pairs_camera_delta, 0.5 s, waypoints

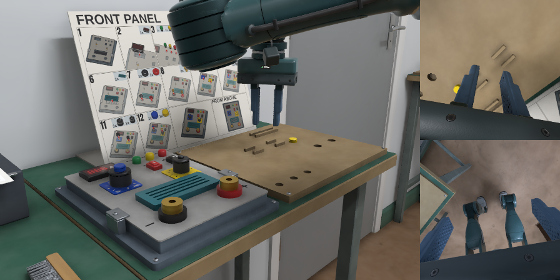R 527 -257 795, 1 95 30, 99 -6 14, 110. L 113 -42 801, 1 95 30, -95 -8 29, 30. Base. Camera 269, -1 -95 -30

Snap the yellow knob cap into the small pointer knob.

R: position x=+0 y=+0 z=+0 | L: position x=+66 y=+14 z=+62 rotation rx=+0.1 ry=+0.0 rz=-0.1 | base forward=+0 left=+0 turn_left=+0.0
